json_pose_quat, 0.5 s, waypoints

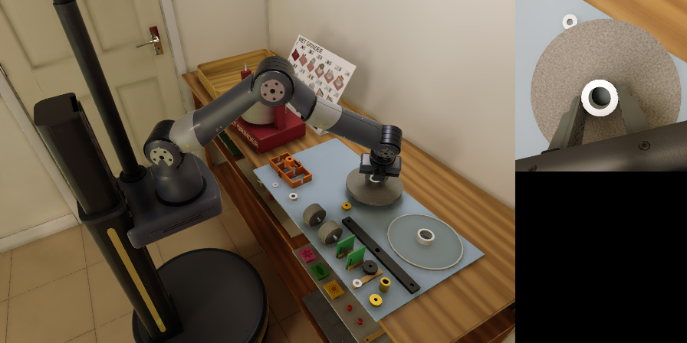R 616 -270 77, 24 28 -93, 75 -66 0, 37. Base. Camera -44 -858 841, 31 70 -65, 89 -46 -7
{"arm": {"position": [0.616, -0.270, 0.077], "rotation": [0.079, -0.896, -0.403, -0.169], "gripper": 0.037}, "base": [0.000, 0.000, 0.000]}

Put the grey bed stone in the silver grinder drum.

{"arm": {"position": [0.584, -0.112, 0.195], "rotation": [0.080, -0.890, -0.414, -0.173], "gripper": 0.027}}
